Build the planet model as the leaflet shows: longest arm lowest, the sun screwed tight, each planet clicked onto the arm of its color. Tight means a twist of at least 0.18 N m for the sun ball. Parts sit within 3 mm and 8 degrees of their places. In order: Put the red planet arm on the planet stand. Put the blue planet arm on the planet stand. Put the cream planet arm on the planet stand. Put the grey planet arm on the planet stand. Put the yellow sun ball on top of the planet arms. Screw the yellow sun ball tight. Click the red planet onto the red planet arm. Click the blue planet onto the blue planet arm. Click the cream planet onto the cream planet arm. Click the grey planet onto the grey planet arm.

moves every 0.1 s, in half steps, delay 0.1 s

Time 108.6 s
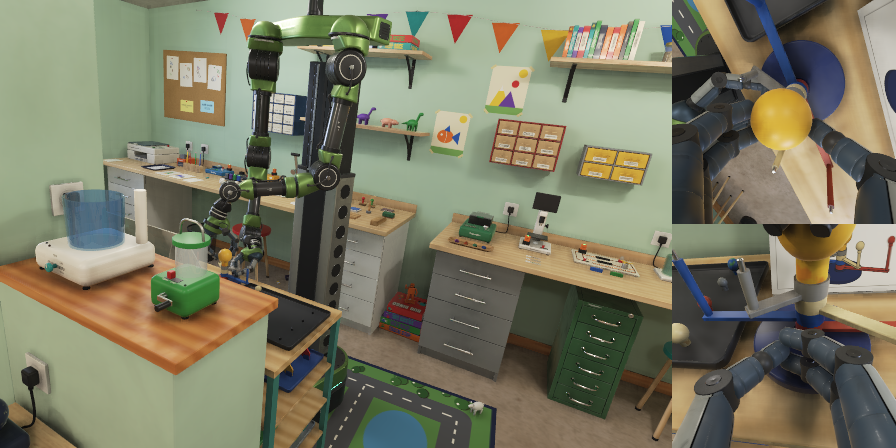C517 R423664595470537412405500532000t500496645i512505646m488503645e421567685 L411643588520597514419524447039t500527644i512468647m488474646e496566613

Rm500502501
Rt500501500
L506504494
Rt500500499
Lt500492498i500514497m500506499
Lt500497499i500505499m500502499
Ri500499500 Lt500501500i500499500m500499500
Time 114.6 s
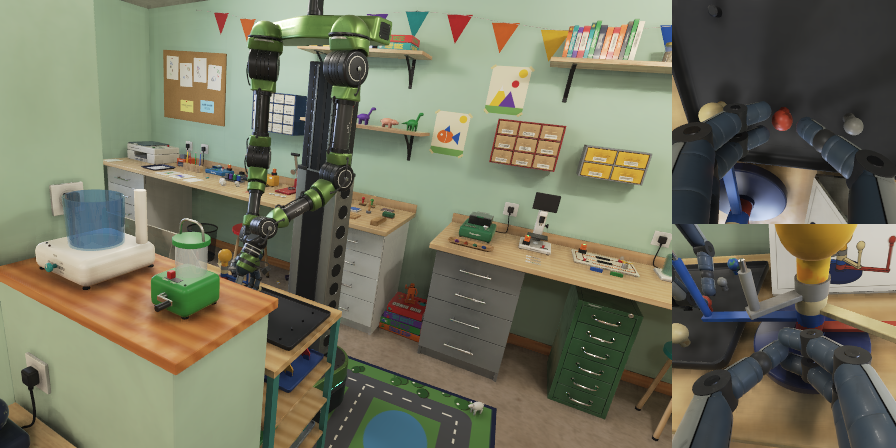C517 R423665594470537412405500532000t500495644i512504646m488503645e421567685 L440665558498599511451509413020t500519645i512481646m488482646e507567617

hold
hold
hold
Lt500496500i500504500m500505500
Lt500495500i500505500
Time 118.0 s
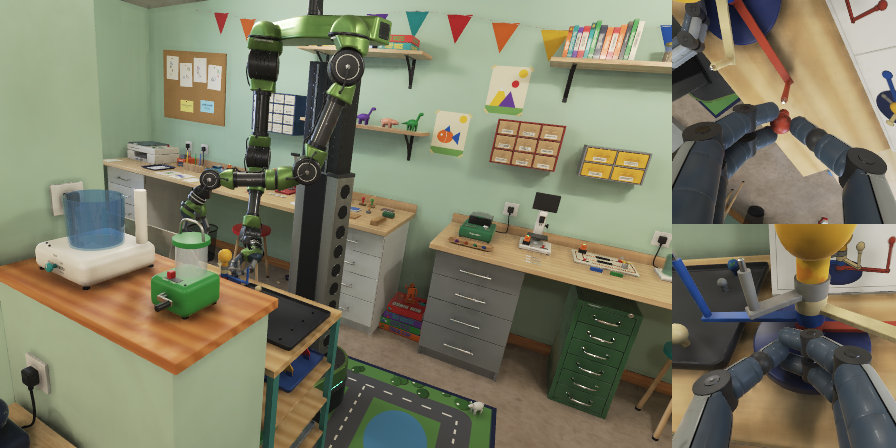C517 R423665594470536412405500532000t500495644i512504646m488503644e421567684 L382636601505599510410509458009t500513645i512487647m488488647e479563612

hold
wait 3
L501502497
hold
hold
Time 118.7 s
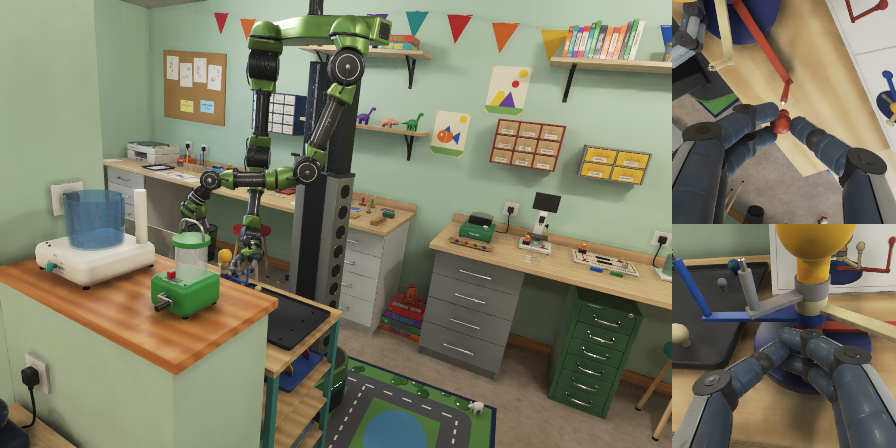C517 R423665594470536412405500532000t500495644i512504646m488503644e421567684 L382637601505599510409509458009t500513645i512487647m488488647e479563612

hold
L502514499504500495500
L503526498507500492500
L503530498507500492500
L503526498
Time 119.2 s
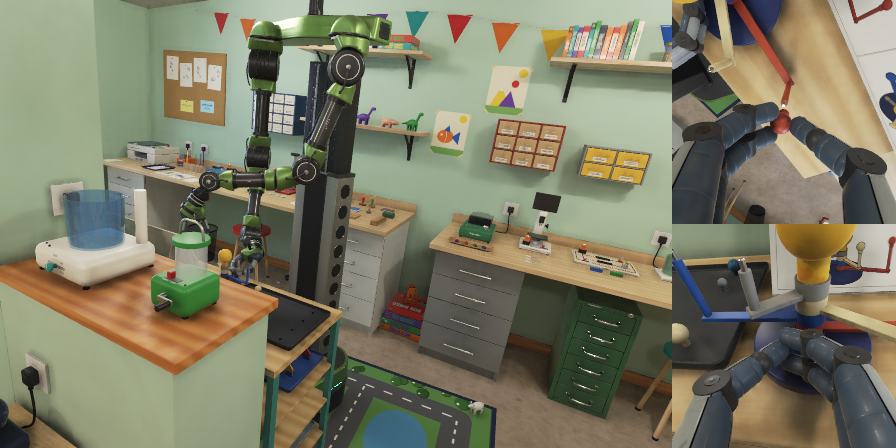C517 R423665594470536412405500532000t500495644i512504646m488503644e421567684 L382638601507599511410511459009t500513645i512487647m488488647e477563612

L503520498
L502516499
hold
hold
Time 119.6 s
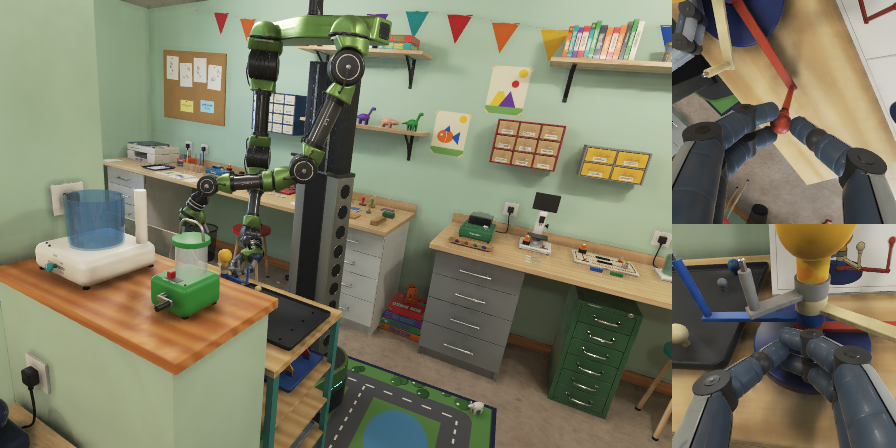C517 R423665594470536412405500532000t500495644i512504646m488503644e421567684 L382642601509599513410514459009t500513645i512487647m488488647e476562611

hold
Lt500493497i500507497m500506498
Lt500485494i500513495m500512496
L502508499t500477488i500519491m500519492
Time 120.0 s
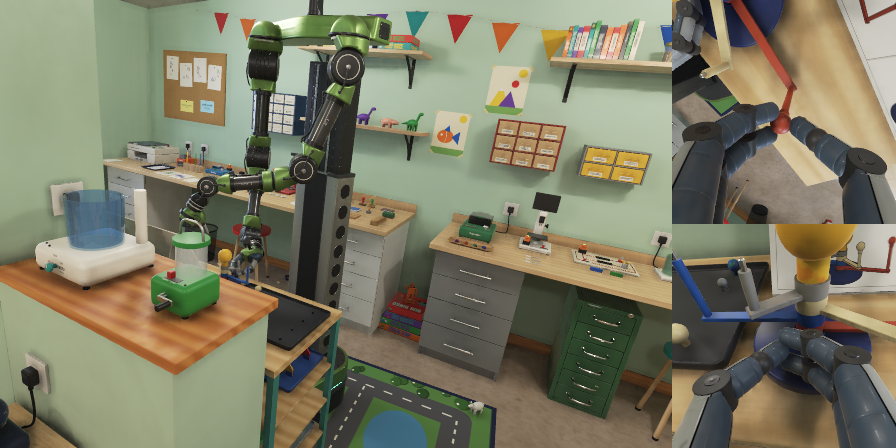C517 R423665594470536412405500532000t500495644i512504646m488503644e421567684 L382642601509599513410514459008t500513645i512487646m488488647e475562611

L502512499t500476487i500520490m500520491
L500516500
L502518499t500478488
L502520499t500479489
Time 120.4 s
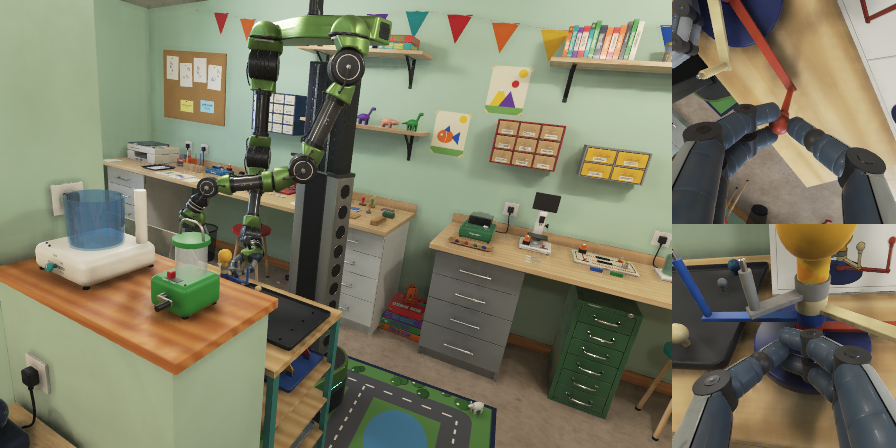C517 R423665594470536412405500532000t500495644i512504646m488503644e421567684 L382643601509599513410514459005t500511644i512488646m488488647e475562611

L502524499
hold
L503520498
L504514500t500479489i500519492
Rm500501501 L504508500
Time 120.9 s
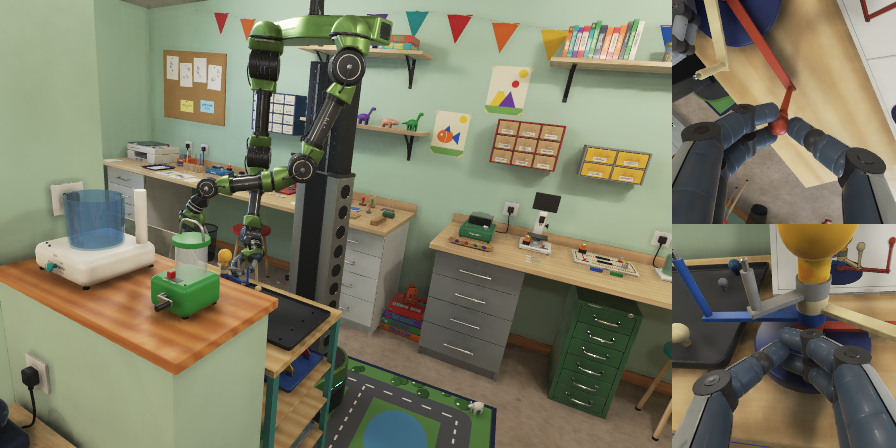C517 R423665594470536412405500532000t500495644i512504646m488504645e421566683 L382644601509599513410514459006t500510644i512487646m488488646e474561611

L504502500
L504498500
L504496500
L504496500
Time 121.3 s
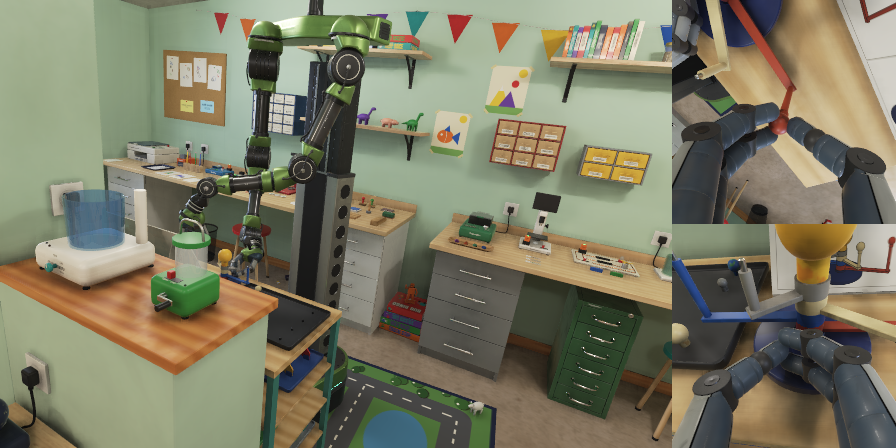C517 R423665594470536412405500532000t500495644i512504646m488503644e421567684 L382643601509599513410514459006t500511644i512488646m488488646e475562611

L502496499
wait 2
L502498499
Rt500500499 Lt500488495i500509497m500510496
Rm500503502 Lt500501500i500501500m500501500
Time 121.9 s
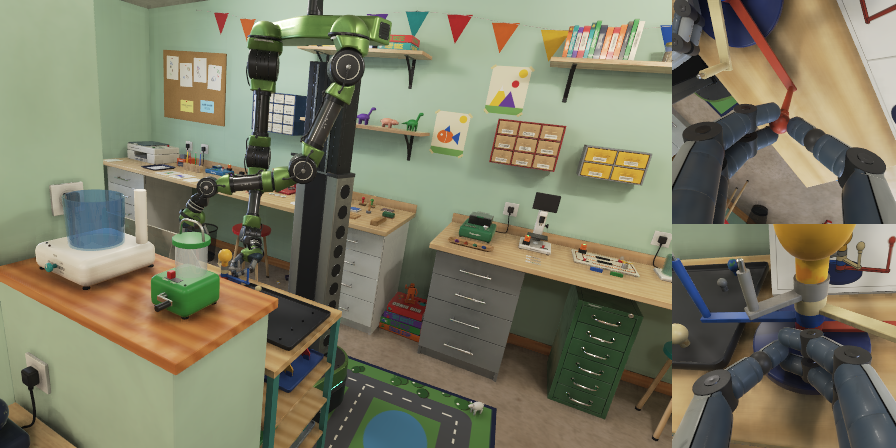C517 R423665594470536412405500532000t500495644i512504646m488503644e421567684 L382643601509599513410514459005t500511644i512488646m488488647e475562611

Lt500501500i500499500m500499500
Lt500502500i500498500m500497500
Lt500502499i500496499m500496499
Rt500501500 Lt500508500i500492500m500491500
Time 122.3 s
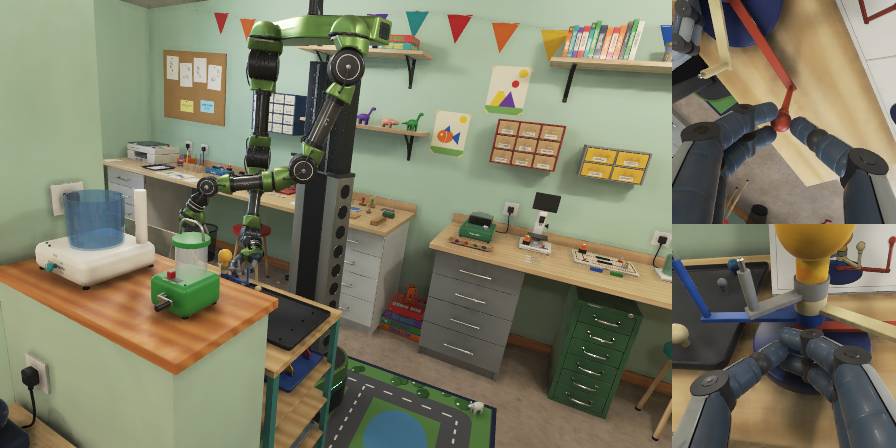C517 R423665594470536412405500532000t500494644i512504646m488503644e421567684 L382642601509599513410514459010t500514645i512486646m488486647e475562611

Lt500509500m500492500
Lt500507501
hold
hold
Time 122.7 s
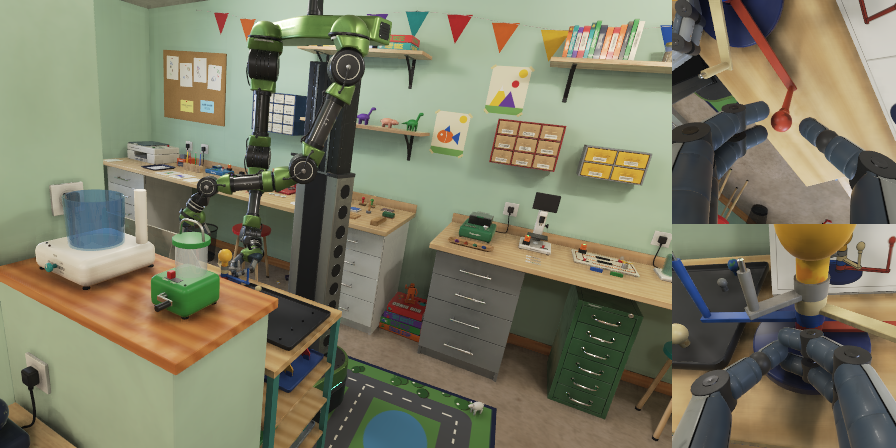C517 R423665594470536412405500532000t500495644i512504646m488503644e421567684 L382642601509599513410514459027t500523645i512479646m488478647e475562611

hold
L500500500
L502490499
L502470499
L514458481500486500500
L534452447500464500500
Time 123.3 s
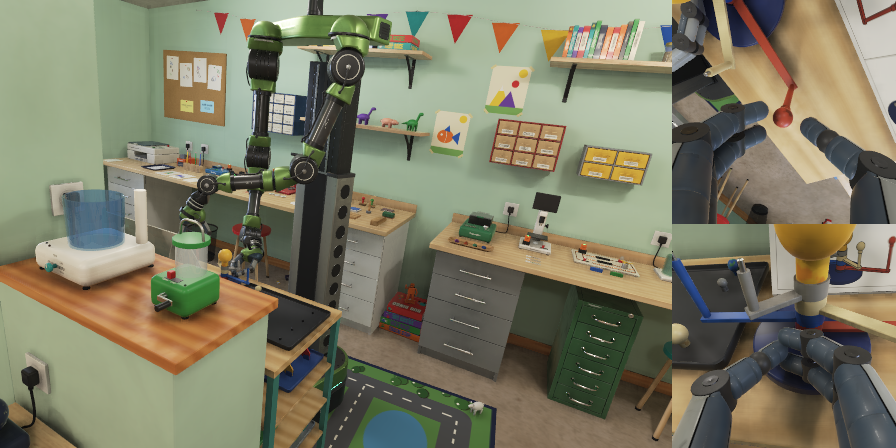C517 R423665594470536412405500532000t500495644i512504646m488503644e421567684 L382640601509599513410514459027t500523645i512479647m488478647e476562611

L557464409500440500500
L575482380498420501500
L584498366498410501500
L588506362497406502500
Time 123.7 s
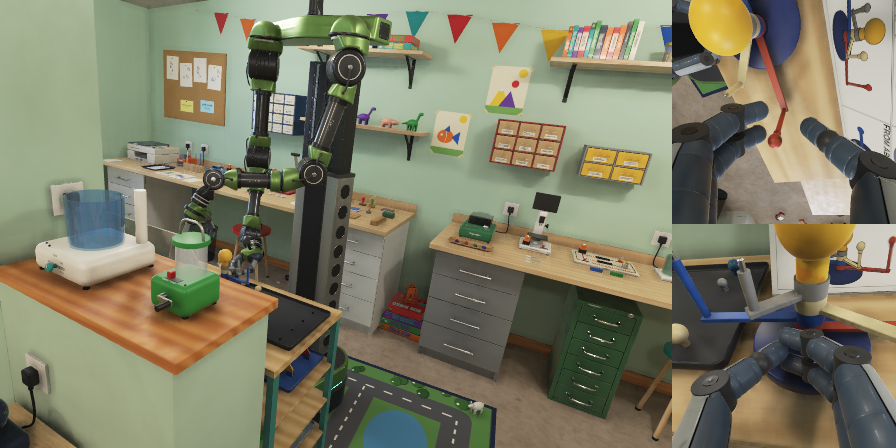C517 R423665594470536412405500532000t500495644i512504646m488503644e421567684 L391634586503599515429513430027t500523645i512479647m488478647e484564610

Rm500502502 L589508359496404500500
L589510359495404498500
L588510357495404498500
L589510359496404497500
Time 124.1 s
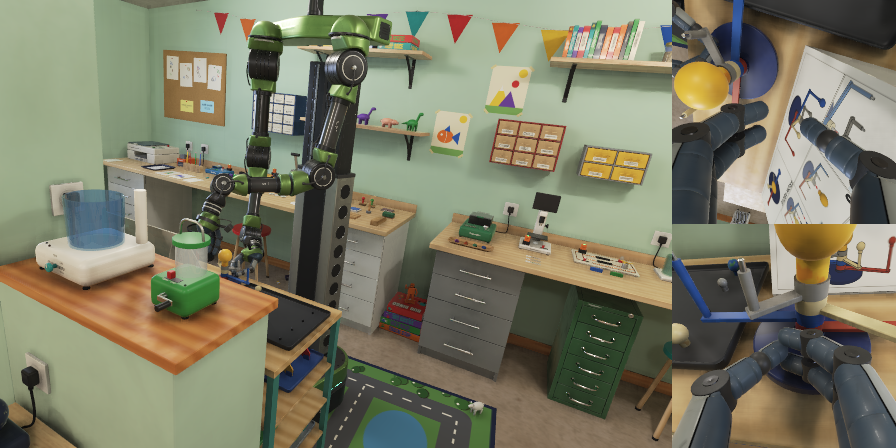C517 R423665594470536412405500532000t500495644i512504646m488503644e421567684 L406634563494599514477512404027t500523645i512479647m488478647e490565609

L586518363496406497500
L582532367496410497500
L569558386495424496500
L554584412496440497500
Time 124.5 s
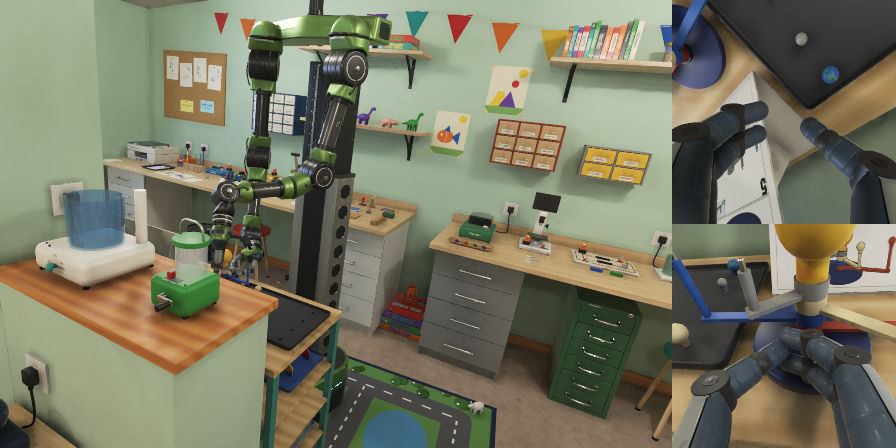C517 R423665594470536412405500532000t500495644i512504646m488503644e421567684 L420638540489599508529511405027t500523645i512479647m488478647e489565604

L537594443498460497500
L522588469
L508564486499490498500
L503536496
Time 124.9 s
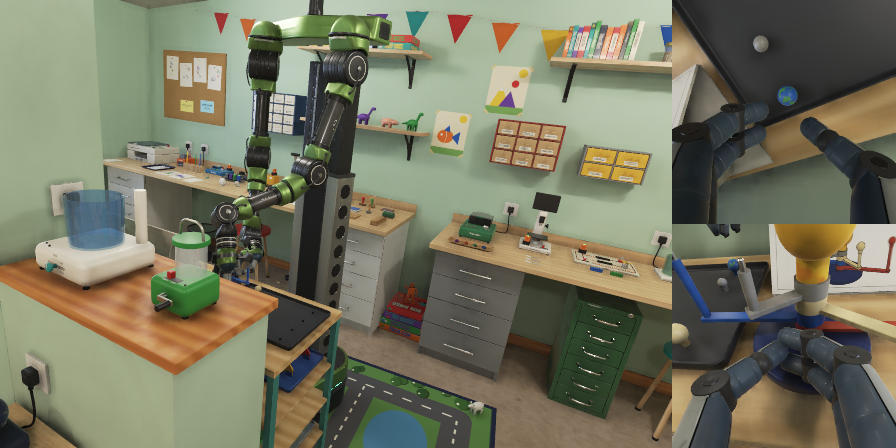C517 R423665594470536412405500532000t500495644i512504646m488503644e421567684 L426652530489599505550510414027t500523645i512479647m488478647e483562596

hold
hold
hold
L501514502
L502528503
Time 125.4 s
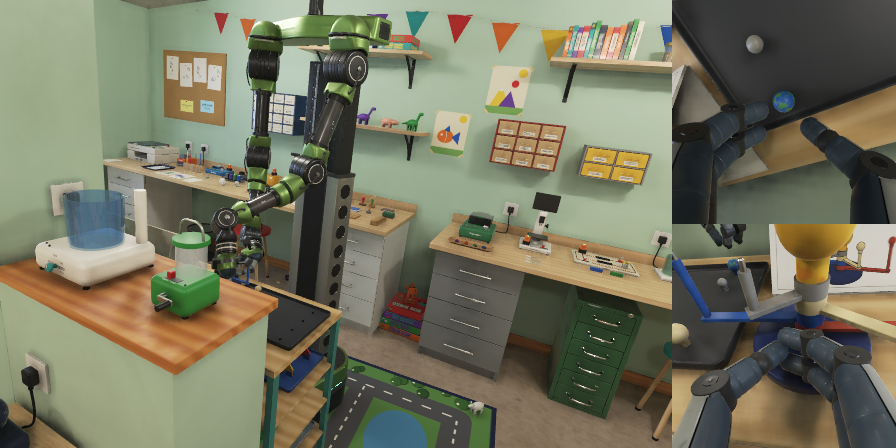C517 R423665594470536412405500532000t500495644i512504646m488503644e421567684 L426655530489599504551509415027t500523645i512479647m488478647e481561594

L501542506
L501548506
L502546503
L500538500
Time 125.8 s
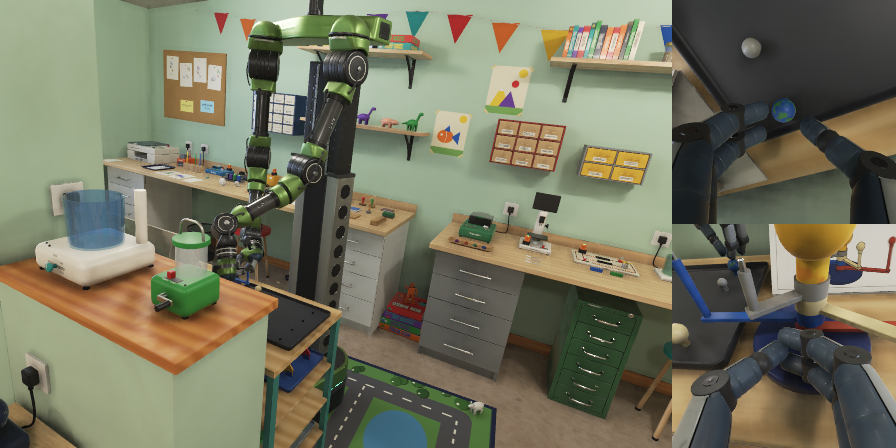C517 R423665594470536412405500532000t500495644i512504646m488503644e421567684 L426660531489599504551509415027t500523645i512479647m488478647e479560592

hold
L500512500
Rt500501500
hold
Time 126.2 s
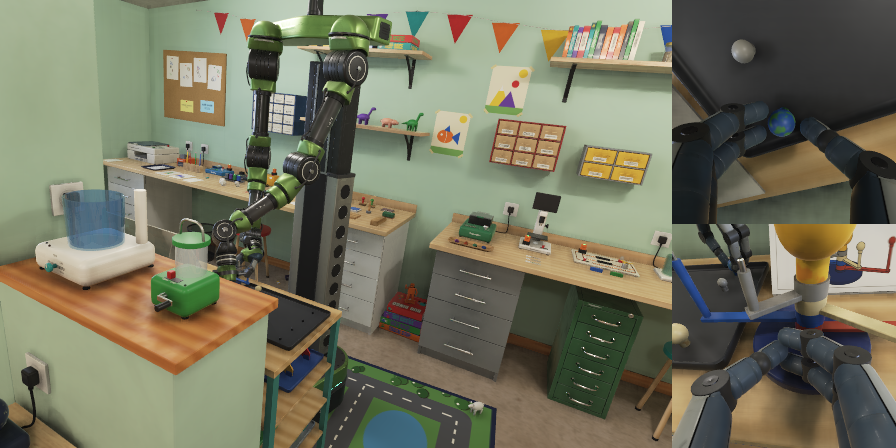C517 R423665594470536412405500532000t500495644i512504646m488503644e421567684 L426665530489599504551509414027t500523645i512479647m488478647e476559590

hold
Lt500495500i500505500m500506500
hold
hold
Lt500495500i500505500m500506500
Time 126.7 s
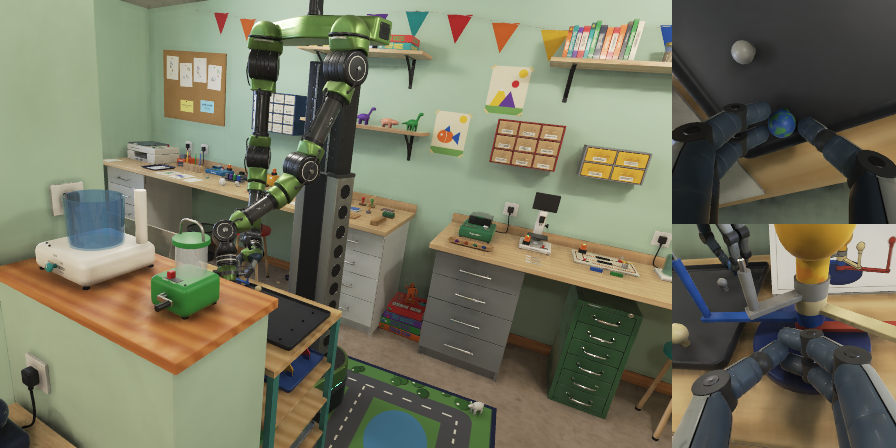C517 R423665594470536412405500532000t500495644i512504646m488503644e421567684 L426665531489599504551509414021t500520645i512481647m488481647e476559590

Lt500495500i500505500m500506500
Lt500501500i500505500m500501500
Lt500497499i500502499m500503499
Lt500494497i500503498m500505497
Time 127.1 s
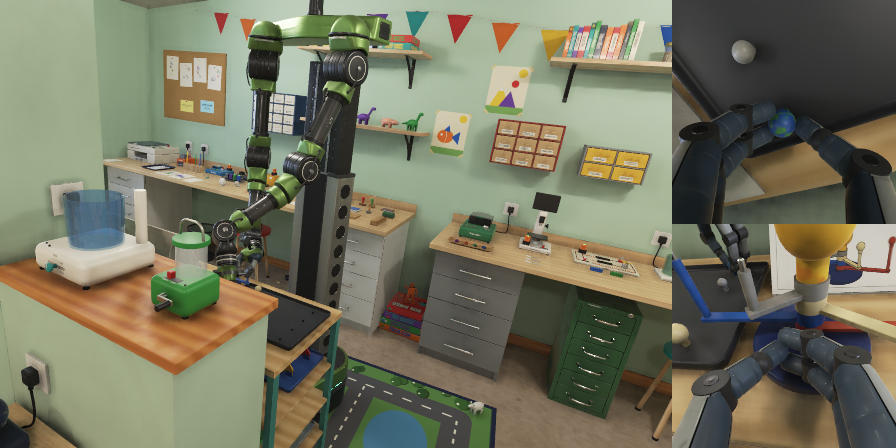C517 R423665594470536412405500532000t500495644i512504646m488503644e421567684 L426665531489599504551509414017t500518646i512485647m488484648e476559590

L500494500t500494498i500502498m500504498
L500474500i500503499
L504448516500504500500m500504499
L511424544500510500500
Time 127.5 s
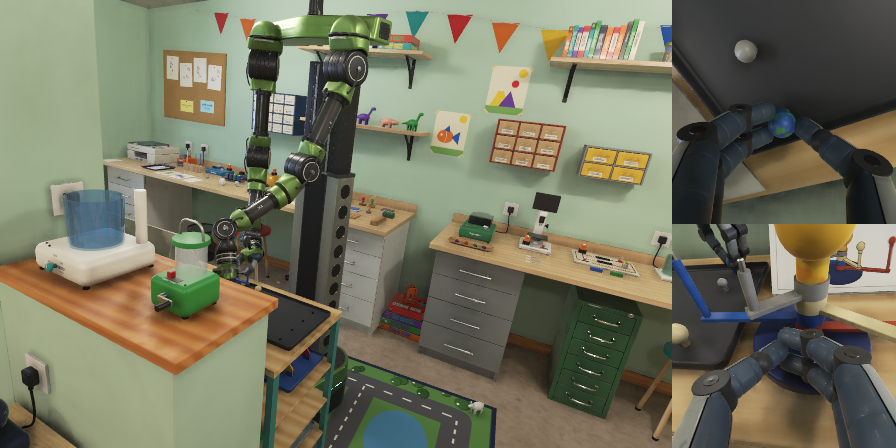C517 R423665594470536412405500532000t500495644i512504646m488503644e421567684 L426662531489599504551509414015t500517645i512484646m488484647e477559591

L520412581500518500500i500504499
L527410611500522500500t500495499i500505499m500505499
L531414629500526500500t500494498m500506498
L533416637500528500500
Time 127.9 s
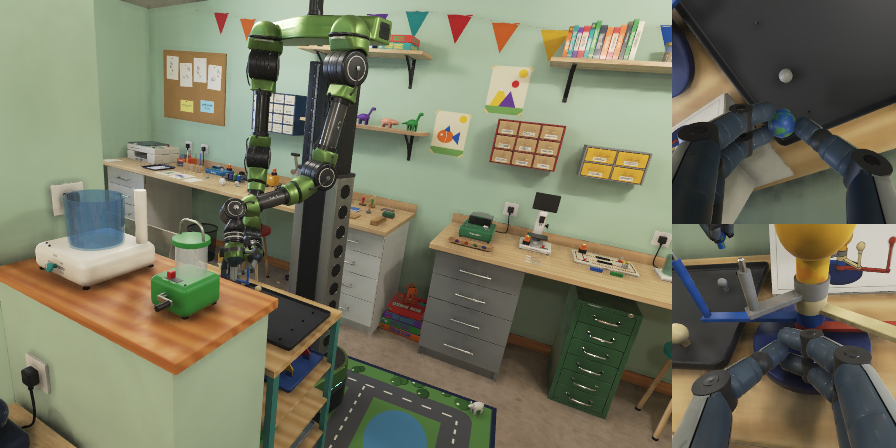C517 R423665594470536412405500532000t500495644i512504646m488503644e421567684 L429648544490599505543508410015t500517645i512484647m488484647e491565604

L533422637502530499500i500505498
L531428634502528499500
L526454612503524501500
L518492577503516501500
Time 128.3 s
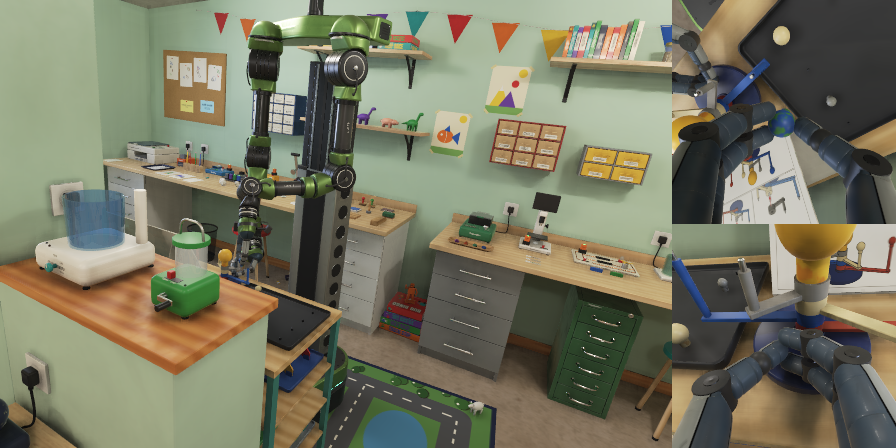C517 R423665594470536412405500532000t500495644i512504646m488503644e421567684 L435635566491599506528508404015t500517645i512485647m488485647e509566618

L510518543503510501500
L504522519
hold
hold
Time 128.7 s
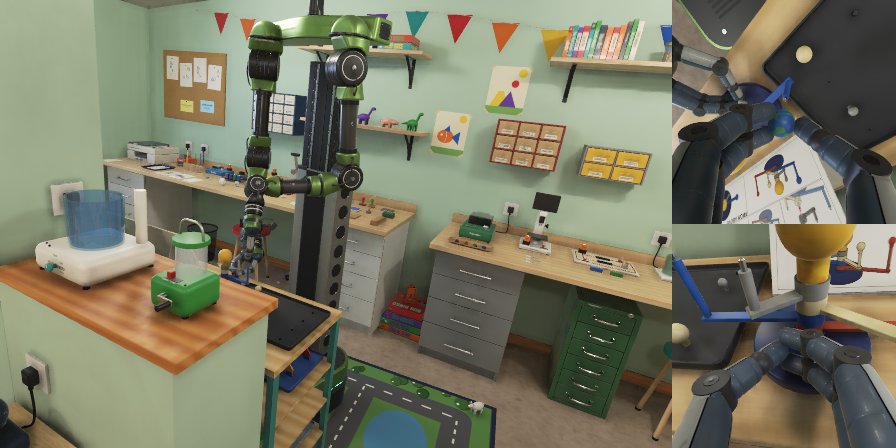C517 R423665594470536412405500532000t500495644i512504646m488503644e421567684 L436636574491599507522509403015t500517645i512485647m488485647e516566620

hold
hold
L504516500504500500500
L507526501509500500500
L507532501509500500500
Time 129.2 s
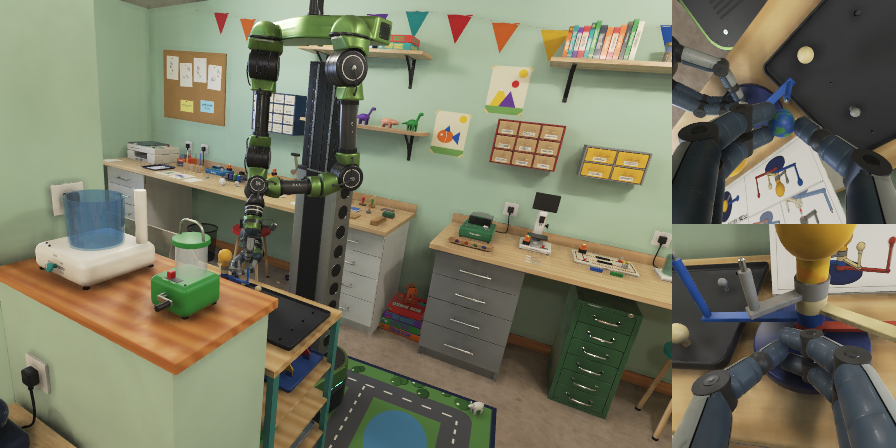C517 R423665594470536412405500532000t500495644i512504646m488503644e421567684 L437637574491599508522510403015t500517645i512485647m488485647e516566620

L504526500
L502522499
L502518499
L500512500
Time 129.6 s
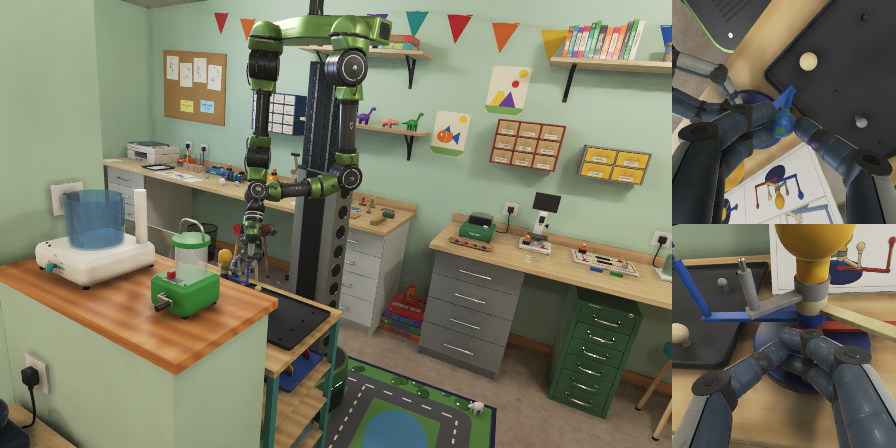C517 R423665594470536412405500532000t500495644i512504646m488503644e421567684 L438641574491599512522513403015t500517645i512485647m488485647e515566620

L500508500
hold
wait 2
Lt500489496i500510496m500510496
Lt500481491i500516493m500516493
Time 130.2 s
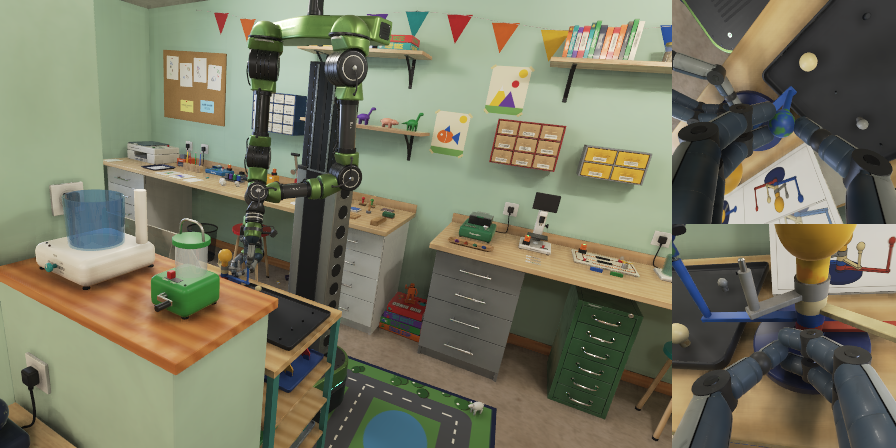C517 R423665594470536412405500532000t500495644i512504646m488503644e421567684 L437642574491599512522513403015t500517645i512485647m488485647e515566620

L500506500t500476488i500520491m500520491
L500512500m500520491
L500516500i500520491
L500518500t500478490
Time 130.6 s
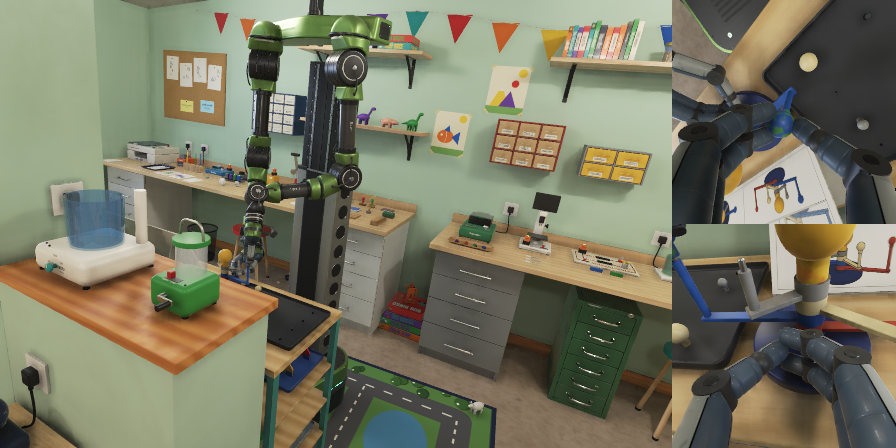C517 R423665594470536412405500532000t500495644i512504646m488503644e421567684 L437642574491599512522513403012t500514644i512485646m488485646e515566620

L502520499
L502522499
Rt500502500 L503522501
Rm500501501 L503520501
